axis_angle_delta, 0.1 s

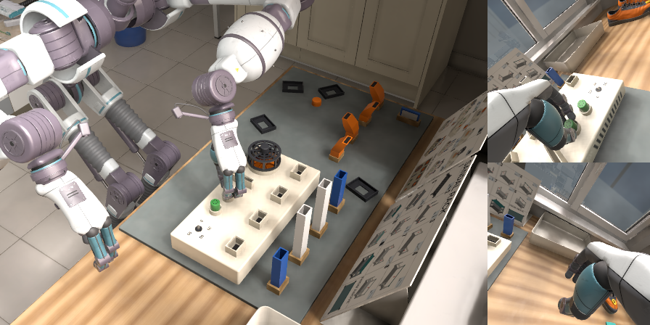R 641 -623 236, 0 0 -100, 97 -26 0, 45, tips 22 26 153, 30 90 155, 6 91 155. L 691 -243 109, 0 1 -100, -86 51 0, 14, tips 21 -40 153, 34 -75 154, 9 -73 154. Base. Camera 1240 -1025 1077, -40 62 -68, 83 55 1

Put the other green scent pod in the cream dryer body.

right position: 0.0 0.0 0.0; gripper: 4.5; thumb: 0.0 0.0 0.0; index: 0.0 0.0 0.0
left position: 0.0 0.0 0.0; gripper: 0.0; thumb: 0.1 -0.8 -0.2; index: 0.0 0.3 -0.1; middle: 0.0 0.3 -0.1
base: 0.0 0.0 0.0
